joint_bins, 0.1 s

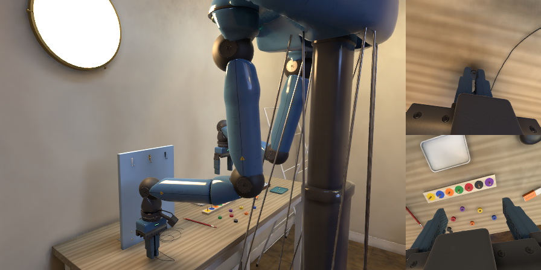R joints 3 8 106 0 -114 -3, 470 -238 981, 0 0 -100, 0 -100 0, 94. L joints 24 -13 100 0 -87 -20, 325 323 824, 0 -1 -100, 7 -100 1, 10. Torso joints 801. Camera -380 829 1323, 68 -73 -12, -73 -68 0

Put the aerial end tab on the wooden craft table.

128 128 128 128 128 128 255 128 128 127 128 129 128 21 128
